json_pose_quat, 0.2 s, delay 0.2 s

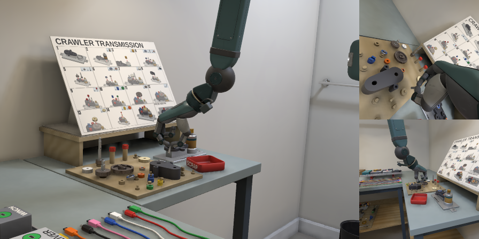R 585 16 66, 8 -8 -99, 99 11 7, 0, tips 19 36 107, 19 53 108, 7 45 66. Base. Camera 125 1036 336, 39 -91 -17, -92 -40 5
{"arm": {"position": [0.585, 0.016, 0.066], "rotation": [0.056, 0.666, 0.744, -0.001], "gripper": 0.000, "thumb": [0.019, 0.036, 0.107], "index": [0.019, 0.053, 0.108], "middle": [0.007, 0.045, 0.066]}, "base": [0.000, 0.000, 0.000]}

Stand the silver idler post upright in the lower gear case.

{"arm": {"position": [0.568, 0.047, 0.070], "rotation": [0.056, 0.644, 0.763, 0.000], "thumb": [0.018, 0.040, 0.105], "index": [0.019, 0.049, 0.106]}}
